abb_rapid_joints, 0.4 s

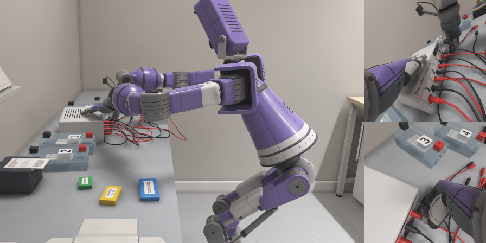R joints 111 12 -73 58 61 -83 114, 681 -17 29, 3 57 -82, 42 -75 -51, 0, tips 18 36 106, 19 56 108, 7 45 63, -10 43 56. L joints 115 54 -89 101 58 -39 34, 631 155 60, 23 -11 -97, -86 44 -25, 30, tips 56 -104 75, 27 -143 97, 4 -154 101, -18 -144 98. Torso joints 312. Base. Camera -99 1508 518, 25 -93 -27, -96 -27 4
T_ROB_R: MoveAbsJ [111.4,12.1,-73.0,58.0,61.3,-83.5,114.0], vmax, fine, tool0;
T_ROB_R: g_MoveTo 0.0;
T_ROB_R: Set_thumb [18.1,36.0,106.1];
T_ROB_R: Set_index [18.5,55.8,108.2];
T_ROB_R: Set_middle [6.5,45.3,62.7];
T_ROB_R: Set_ring [-10.4,42.9,56.3];
T_ROB_L: MoveAbsJ [115.1,54.0,-88.6,101.1,57.6,-38.7,33.9], vmax, fine, tool0;
T_ROB_L: g_MoveTo 30.0;
T_ROB_L: Set_thumb [55.7,-103.7,74.7];
T_ROB_L: Set_index [26.9,-143.0,97.2];
T_ROB_L: Set_middle [4.4,-154.4,100.9];
T_ROB_L: Set_ring [-17.6,-144.3,98.0];
Set_torso [312.2];
Set_base [0.0,0.0,0.0];

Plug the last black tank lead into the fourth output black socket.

T_ROB_R: MoveAbsJ [112.4,8.6,-72.8,50.9,61.4,-82.1,110.7], vmax, fine, tool0;
T_ROB_R: Set_thumb [21.3,58.8,91.1];
T_ROB_R: Set_index [24.5,33.8,90.2];
T_ROB_R: Set_middle [6.5,44.6,63.3];
T_ROB_R: Set_ring [-10.4,42.8,55.6];
T_ROB_L: MoveAbsJ [116.0,51.4,-90.8,97.4,63.8,-42.2,29.8], vmax, fine, tool0;
T_ROB_L: g_MoveTo 15.2;
T_ROB_L: Set_thumb [55.8,-103.7,74.7];
T_ROB_L: Set_index [26.9,-135.0,105.2];
T_ROB_L: Set_middle [5.4,-134.4,118.9];
T_ROB_L: Set_ring [-16.6,-136.3,106.0];
Set_base [0.0,0.1,0.0];
